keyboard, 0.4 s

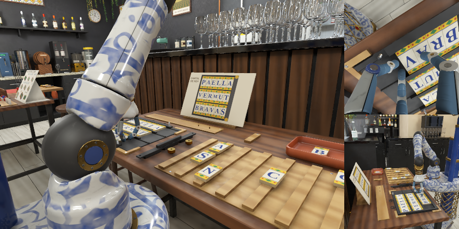R -192 279 770, -13 98 13, 25 -9 96, 40, tips 0 -15 146, 47 27 147, -13 8 146. Base. Camera 291, -1 25 97, 100 4 0

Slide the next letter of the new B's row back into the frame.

> d14 r13 s13 x1
